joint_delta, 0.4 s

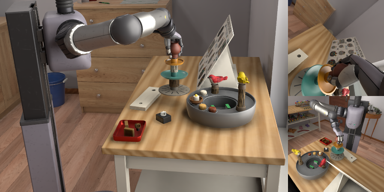R joints 118 55 69 122 -89 -46 18, 452 -41 211, 5 3 -100, 64 77 5, 18, tips 13 23 104, 18 50 105, 3 56 105, -11 49 102. Torso joints 759. Base. Camera 111 -1516 672, 13 91 -39, 99 -16 -5

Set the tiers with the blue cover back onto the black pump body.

R497568599445760386137485t499517495i499491498m500491497r501495498 B500500500
